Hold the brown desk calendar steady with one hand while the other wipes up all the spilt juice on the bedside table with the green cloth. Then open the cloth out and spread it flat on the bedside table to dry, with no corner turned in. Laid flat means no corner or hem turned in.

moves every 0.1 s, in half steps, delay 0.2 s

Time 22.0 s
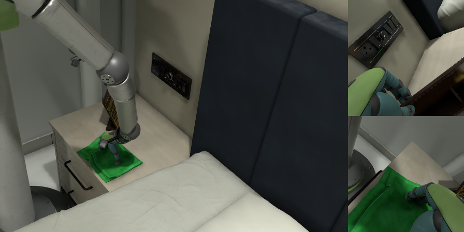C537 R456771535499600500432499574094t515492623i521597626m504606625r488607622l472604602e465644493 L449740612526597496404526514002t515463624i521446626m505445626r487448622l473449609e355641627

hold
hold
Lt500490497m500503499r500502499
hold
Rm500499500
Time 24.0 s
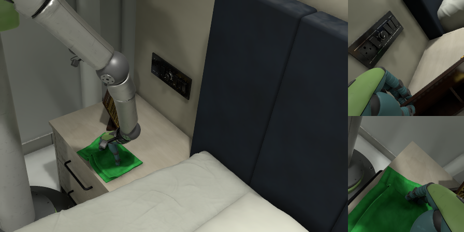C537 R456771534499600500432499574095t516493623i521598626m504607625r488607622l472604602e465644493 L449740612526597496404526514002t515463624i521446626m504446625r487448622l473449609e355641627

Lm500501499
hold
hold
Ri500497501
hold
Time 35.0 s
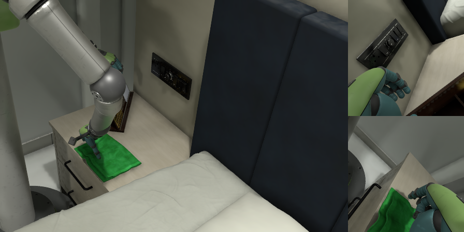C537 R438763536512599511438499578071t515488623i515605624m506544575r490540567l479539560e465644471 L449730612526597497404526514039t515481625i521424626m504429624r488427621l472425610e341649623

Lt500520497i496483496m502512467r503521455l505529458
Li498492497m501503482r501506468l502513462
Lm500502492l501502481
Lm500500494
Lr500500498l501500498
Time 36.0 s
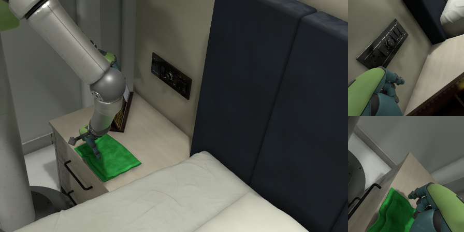C537 R438763536512599511438499578071t515488623i515605624m506544575r490540566l479539560e465644471 L449730612526597496404526515069t515512623i515398625m506456574r490460566l479461561e341649623

R508502484t500504501i500498501m501500500r499500500l500501500 L461496457510530507500t500496501i500504500m500501500r500499500l500500499e487486518
R508502484t500503500i500501499m500500501r500500501l500500501 L457496451510532507500t500497500m500500501r500500501
R510502483r500500501 L457496451509532509500i500497498l500500501
R513504477497500501500t500501499i500502499 L457496451509534509500i500501499
R513504473497498501500t500503499i500500498 L457496451509534509500t500498499i500505500
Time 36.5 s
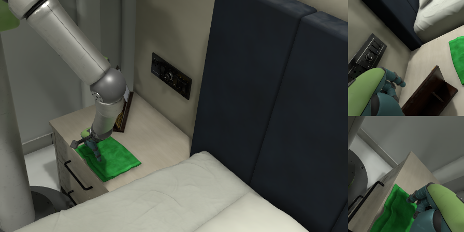C537 R440764532511599511438498578057t515497625i515595627m506544574r490540566l479539560e466643469 L439729601519598499410518540057t515503625i515405626m506457574r490460566l479461559e338645627

R513502473i500497498 L455496450509534509500t500496500i500504500
R513502473499500502500t500505500i500507498 L457496451511534510500t500493500i500506500
R516504472t500506500i500510499 L462500450511532510500t500495500
R516504472499498502500t500506500 L467504449509530509500t500494500i500506500
R515504474497498501500t500505500 L475516437506524505500t500496500
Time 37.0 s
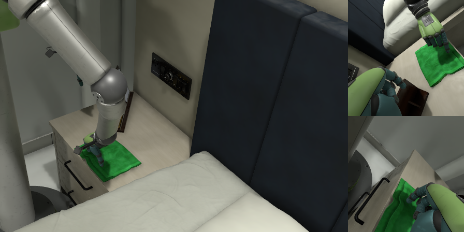C537 R444764524510599509437499578054t516501624i515597626m506544574r490540566l478539560e467642466 L427728588511599504426506567049t515498625i515411625m506456575r490460566l478461560e338641631

R514504476t500505500 L483530425503516504500t500494500i500506500
R512504475t500505500 L496546416t500496500
R512502475499500502500t500505500 L509556416t500494500i500505500
R512502475t499504500 L514562411500500500500t500497500i500505500
R514504476t499506500 L513562413t500494500i500505500
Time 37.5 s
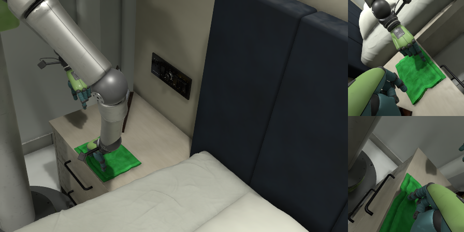C537 R448765517509599508437500577048t516510624i515602625m506544574r490540566l478539560e467641464 L423736569508600506437500578038t515491625i515419625m506456575r490460566l478461560e342647625

R510504480497498501500t500502500i500496501 L513566418t500492500i500505500
R510502485t501509499i500487503m500500497r500500498l500500498 L513572422t500494499i500507499m500500499r500500499l501500499
R508500488t500499500i500499500m501500500r500501500l501500500 L513574431t500500499i500501500m500501500l501500500
R506502487t500502500i500498499m500500501r500500501 L510570443t500498500i500500501
R505502489t500501500i500495498r500500501l500500501 L507556457t501490499i501509499m500500499r500500499l500500499
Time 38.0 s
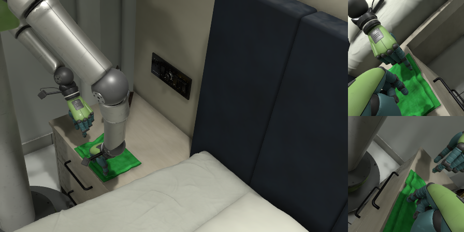C537 R451766512508599507436500577036t516518624i515594627m506544573r490540565l478539559e468640462 L427755546507600506437500578025t515482624i515428625m506456574r490460566l479461559e352658603

R505502489t500502500i500491499 L505542471t500499501i500501500m500499500r500500501l500500501
R503500493i500489499 L502522486t500500501
Rt500501500i500488500 L502506496m500500501r500500501l500500501
Ri500487500
Rt500502500i500495500
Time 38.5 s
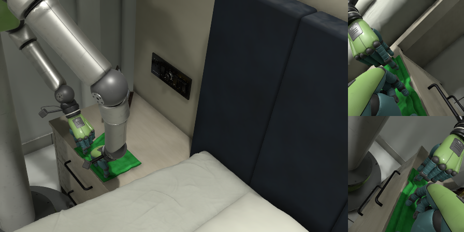C537 R452766509508599507436500577031t515518624i515584625m506544575r490540566l478539560e467639461 L429766538508600506437500578022t515480625i515428625m506456574r490460567l479461560e361661589

Ri500495500
Rt500509499i500490499m500500498r500500499l501500499
Rt501520496i502479496m500500497r500500497l501500497
Rt500501500i500498500m501500500r500500499l501500500
Rt499492501i499508501m500500502r500500501l500500501
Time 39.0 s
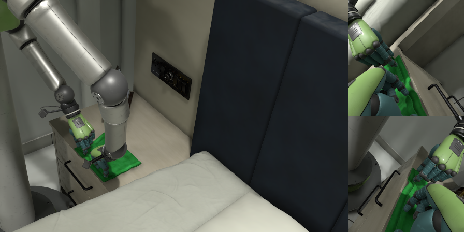C537 R452766509508599507436500577017t515524624i515569625m506544573r490540566l479539559e467639461 L429766538508600506437500578023t515480625i515427625m506456575r490460567l479461560e361661589

Rt499488502m500500502
hold
R498502499 L499502502
R495508497500498500500 L495508502503498499500
R491514496499496502500 L491512500
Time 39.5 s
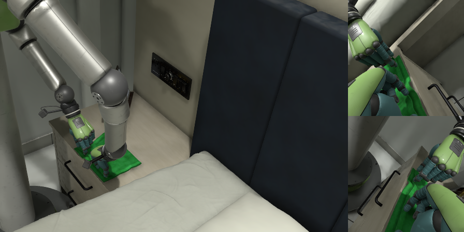C537 R452766509508599507436500577023t515521624i515573625m506544574r490540566l479539560e467639461 L429766538508600506437500578023t515480625i515427625m506456575r490460567l479461560e361661589

R493516497500496500500 L490516497500498500500
R495516497500498500500 L497516501
R496510498
hold
hold
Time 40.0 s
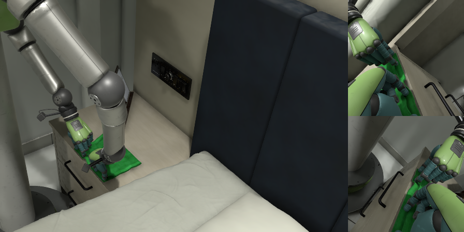C537 R450770509507599507434500575023t515520624i515573625m506544574r490540566l479539560e465642463 L427770538508599507436500577023t515480625i515427625m506456575r490460567l479461560e362661587

hold
R502502501 L500502500
L500504500
R500504500 L502506501
R498506499 L500506500
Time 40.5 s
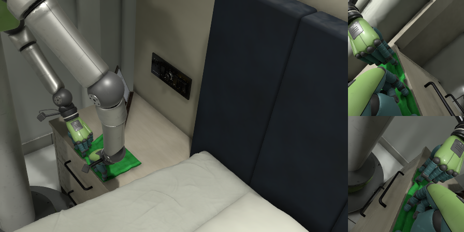C537 R451770509507599507434500575023t515520624i515573625m506544574r490540566l479539560e465642463 L427770538508599507436500577023t515480625i515427625m506456575r490460567l479461560e362661587

R500504500 L500504500t500500499
Li499499500
Li499498500
Lt499499500
Ri500500501
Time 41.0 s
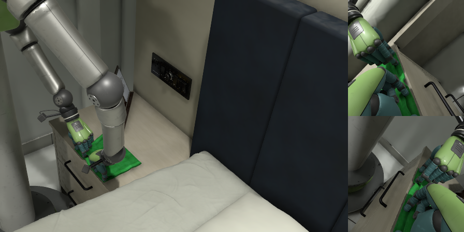C537 R451771509507599507434500575023t515520624i515573625m506544574r490540566l479539560e464643463 L428771538508599507436500577023t515481624i515428625m506456575r490460567l479461560e364660586

R500502500 L499504502t500498500
R500504500t501501501 Lt500498500i500498501
Ri500501500 Li500497501
hold
hold
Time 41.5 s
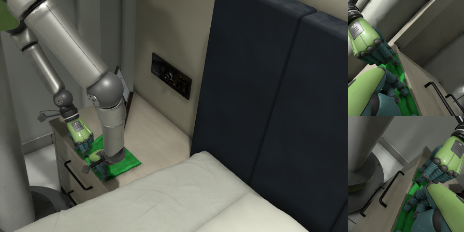C537 R451771509507599507434500575023t515520625i515573626m506544574r490540566l479539560e464643463 L428771538508599507436500577023t515480624i515428625m506456575r490460567l479461560e364660586

Rt501503500i500499500 L497504501t500496500i500501500
R499506502t501507498i501494499m500500499r500500499l500500499 L498502499t500495499i500505499m500500499r500500499l500500499
Rt501513497i501489498m500500497r500500497l500500498 Lt501488498i501513498m500500497r500500497l501500498
R496504503t502519495i502482495l501500497 L499504497t502481495i503520494l501500497
Rt502520494i502481494m500500497r500500497 L501504498t502480495i503520494m500500497r500500497
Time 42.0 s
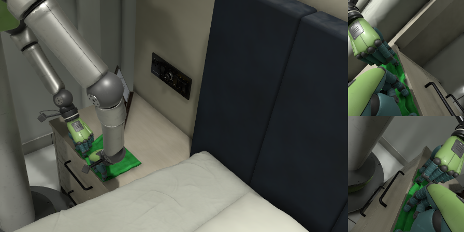C537 R451771509508599507434500575018t515524624i516570625m506544574r490540566l479539559e464643463 L428771538508599507436500577018t515476624i515431625m506457574r490460566l478461559e364660586

R497502501t501515495i502484495m500500497r500500497l501501497 L503502499t501485496i502514495m500500497r500500497l501500497
R498502504t501510497m500500497r500500497 L503502499t501490497m500500497r500500497
R498504504t501510497i502490497m500500497r500500497l500500498 L502504496t501489497i501511497m500500497r500500497l501499498
R496504503t501511497i502489497m500500497r500500497l500500498 L502504496t501488496m500500497r500500497l500500498
R496504503t501512496i502488496m500500497l500500498 L501504498t501487496i502512496m500500497l500500498
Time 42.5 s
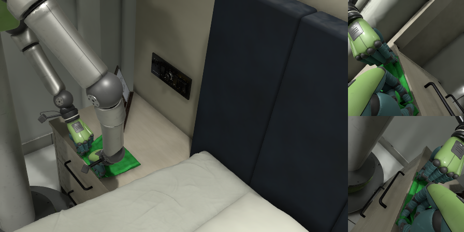C537 R450772510508599507434500575000t516539621i517556622m507544569r490540561l479540555e464644464 L428771537508599507436500577000t516462621i517445622m507456569r490460561l479461555e365660585

R496506503t501513496i502487496m500500497r500501498l500501498 L501504498t502485495i503513495m500500497r500499497l500500498
R496506503t501515495i502487495m500500497l500501498 L501502498t502484495m500500497l500499498
R496504503i501487495m500501498r499501498 L499502497i501513494m500499498
R495504502t500516494i501486494r499501499l500501499 L497500496t500483494i500514494r499499499l500499499
R496504505t501517494m500501499 L499500497m500499499l500499499
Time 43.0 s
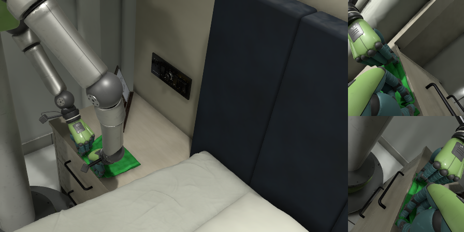C537 R450771510508599507434500575000t517539622i518555623m507544564r491541558l479541552e464644464 L429771537508599507436500577000t517463622i519447623m507456564r490459557l479460552e367660584

Ri503485494r500502499 L500502496i503515494r500499499
R496504503 Lt502483493r500499499l500499499
Lt502482493i503516493r500498499l500499500
Rt501517493i502484493 L498502499
hold
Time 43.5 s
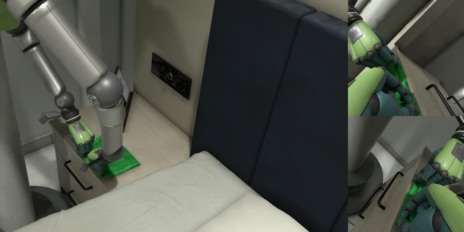C537 R449771511508599507434500575000t517539623i518555624m507545563r490543556l478542551e464644464 L429771536508599507436500577000t516463623i519447623m507455563r490458556l478459551e367660584

hold
hold
hold
R500492500501500498500 L499490497501500498500
R502478501503500495500 L501476498504500495500
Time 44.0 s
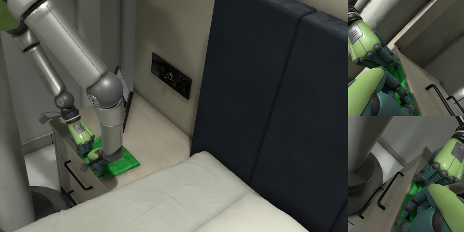C537 R449771511508599507434500575000t517539623i518555624m507545563r490543556l478542551e464644464 L429771536508599507436500577000t515463623i517447623m507455563r490457556l478458551e367660584

R505464503505502494500 L503462499505498494500t502481493
R506450501505502494500 L508450502505496494500
R511440501504502495500 L512442503505496494500
R513434504504502495500 L513436504505498494500i503517493
R517432506505502494500 L517432506505498494500
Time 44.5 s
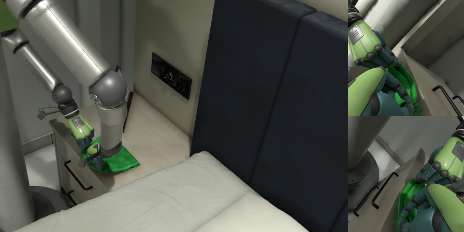C537 R450762511512599510435501576000t517539623i518555624m507545563r490543556l478542551e467639457 L431762536512599511435500576000t515462623i517447624m507455563r490457556l478458551e355664585

R521434508505502494500 L521434508506498496500t502481492
R524434509505502494500 L523434507506498496500t502480492i503518492
R530430512505502494500 L528430511505498494500
R535424515504502495500 L534424512505498494500
R539420516504502495500 L540420515505498494500t502479492
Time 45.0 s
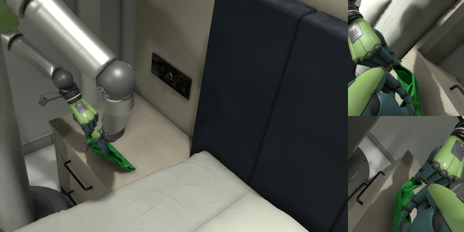C537 R456744513518597514437501577000t517539623i518555624m507545563r490543556l478542551e473625448 L436744538516597517433499574000t516463623i518448624m507455563r490457556l478458551e347665588

R541416515503502493500 L541416515504498495500
R541414515503502493500 L541414517504498495500i502518491
R542416518504502495500 L542414518505498494500t502479491
R541416517504502495500 L541416517507498495500
R541414517505504494500 L543414516507498495500
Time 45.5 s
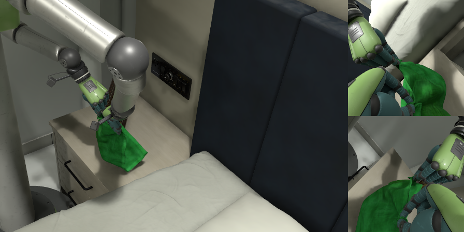C537 R467722518524595517438501579000t517539623i518555624m507545563r490543556l478542551e480608444 L447721543521595521432499573000t515462624i517448624m507455563r490457556l478458551e349663592

R542414518505502494500 L543414516505498494500
R544420519505502494500 L543418516505498494500e541482517
R545426522503502493500 L542424518504498495500
R544440523503502495500 L544440523504498495500
R550452531505502494500 L549452528505498494500
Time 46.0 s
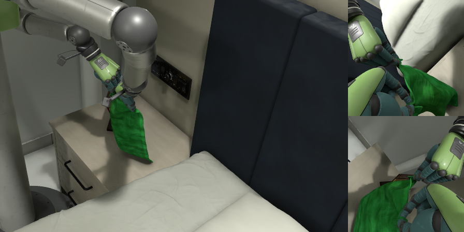C537 R478699523530593521440501580000t517539623i518555624m507545563r490543556l478542551e484589442 L459699548526593527430499572000t515462624i517448624m507455563r490457556l478458551e358660596

R552470534505502494500 L552470534505498494500
R555482538503502493500 L553482537505498494500
R555488542503502493500 L554490539505498494500
R556492540505502494500 L555494538505498494500
R556496540505502494500 L556496540507498495500
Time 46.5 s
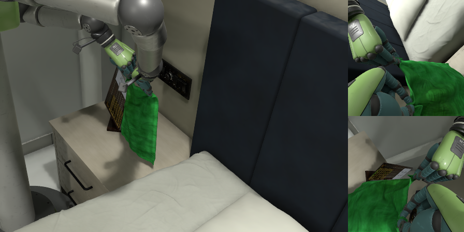C537 R493689532536590524442501581000t517539623i518555624m507545563r490543556l478542551e486581447 L472689557530590532429499570000t515462624i517448624m507455563r490457556l478458551e368654599

R556496540505502494500 L554496539505498494500
R556494540505504494500 L554494539505498494500
R554494539503504493500 L554494539505498494500
R556496540503502493500 L556496540505498494500
R552496539505502494500t501518493 L553496537505498494500e538464514
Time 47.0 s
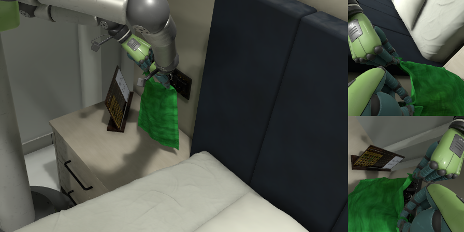C537 R508688544541587527444501583000t516539623i518555624m507545563r490543556l478542551e489583454 L487687568534586537427499569000t515462624i517448624m507455563r490457556l478458551e377649600

R546496533505502494500 L546496533505498494500e537458524
R540496528505502494500i502483493 L539496530505498494500e532460522
R532496522506502492500 L529498523505498494500e524470514
R523498516503502493500 L523496516505498494500e517480506
R514498509503502495500t500518493 L514498509e508490502
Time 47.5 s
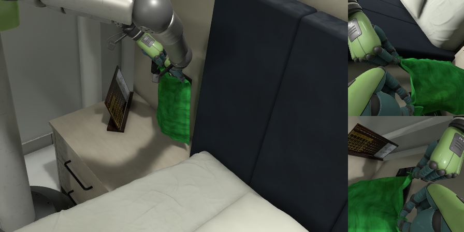C537 R520687553547583530445500584000t517540623i521555624m507545563r490543556l478542551e491587462 L500686578538583542426499567000t515462624i517448624m507455563r490457556l478458551e387640604

Ri497483492 L505500504501498498500e504496502
L500500500
hold
Ri492487494
hold
